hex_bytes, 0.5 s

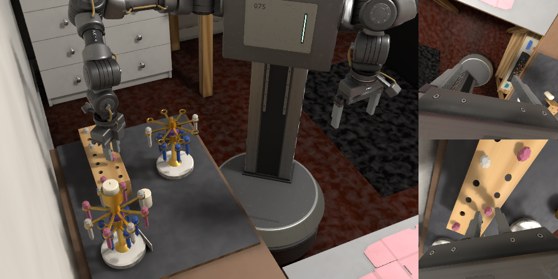R -298 1007 1053, 0 100 0, 42 0 91, 30. L 381 804 981, 0 100 0, -88 0 -47, 110. Base. Camera 1116, 0 67 74, 100 0 0

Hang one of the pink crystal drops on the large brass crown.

80680585B800800800BA4800800800800800800000800800800
